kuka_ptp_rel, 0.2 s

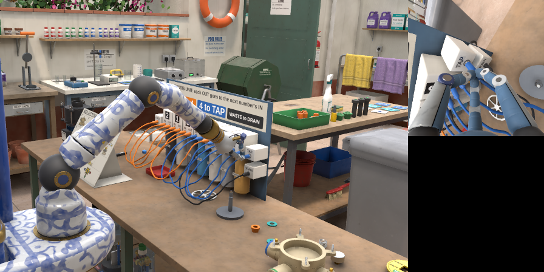R joints 11 44 23 83 96 -16 76, 795 28 214, 78 -3 -62, -62 3 -78, 0, tips 0 -8 145, 7 1 148, -9 1 148. Torso joints 516. Base. Camera -372 -1169 741, 61 75 -26, 78 -62 4

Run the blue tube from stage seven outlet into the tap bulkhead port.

PTP_REL {A1 2.62, A2 0.74, A3 3.27, A4 3.81, A5 -31.57, A6 -2.79, A7 29.21}
GRIP(8.6)
SET_thumb({thumb_x 0.0, thumb_y -13.0, thumb_z 4.0})
SET_index({index_x 20.0, index_y 11.2, index_z 7.0})
SET_middle({middle_x -20.0, middle_y 11.2, middle_z 6.0})
